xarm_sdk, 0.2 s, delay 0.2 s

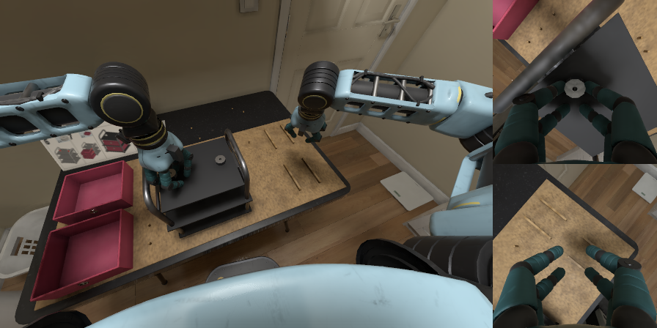R 471 -271 207, 33 -27 -91, -64 -77 0, 30, tips 18 -23 131, 19 23 131, -19 23 131, -19 -23 131. L 367 115 228, 0 0 -100, 86 -51 0, 22, tips 19 19 131, 19 -19 131, -19 -15 129, -19 14 129. Base. Camera 124 -15 583, 57 -11 -82, -19 -98 0
right.set_servo_cartesian([470.8, -270.8, 207.0, -179.9, -25.1, -40.1])
right.set_gripper_position(227)
right.move_thumb(18.1, -23.2, 130.9)
right.move_index(18.6, 22.7, 130.7)
right.move_middle(-18.6, 22.5, 130.7)
right.move_ring(-18.6, -22.7, 130.7)
left.set_servo_cartesian([366.8, 115.3, 228.2, -180.0, 0.1, 59.4])
left.set_gripper_position(170)
left.move_thumb(18.6, 19.2, 131.3)
left.move_index(18.6, -19.3, 131.3)
left.move_middle(-18.6, -14.6, 129.5)
left.move_ring(-18.6, 14.4, 129.3)
base.move(0.0, 0.0, 0.0)

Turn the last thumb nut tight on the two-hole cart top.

right.set_servo_cartesian([470.9, -270.8, 207.0, -180.0, -25.1, -40.1])
right.set_gripper_position(228)
right.move_thumb(18.1, -23.4, 130.9)
right.move_index(18.6, 22.8, 130.6)
right.move_middle(-18.6, 22.9, 130.8)
right.move_ring(-18.6, -23.0, 130.8)
left.set_servo_cartesian([375.9, 113.9, 227.9, -180.0, 0.0, 86.9])
left.set_gripper_position(220)
left.move_thumb(18.6, 23.5, 131.4)
left.move_index(18.6, -23.9, 131.4)
left.move_middle(-18.6, -17.2, 129.4)
left.move_ring(-18.6, 17.0, 129.3)
base.move(-0.1, -0.1, 0.0)
